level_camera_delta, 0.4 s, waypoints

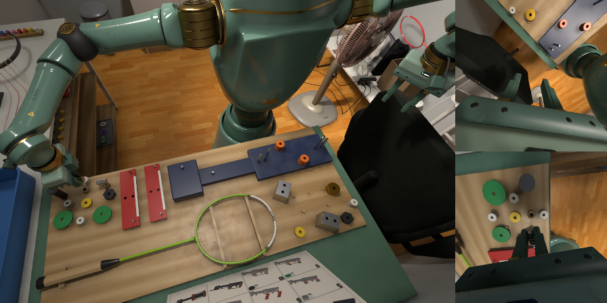R -433 632 248, -1 100 0, -38 0 92, 13. L 463 431 402, 1 100 0, -72 1 69, 42. Base. Camera 733, 3 87 49, 100 -3 0

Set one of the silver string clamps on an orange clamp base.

R600460510502454499487 L501500500500500500500 B500500500
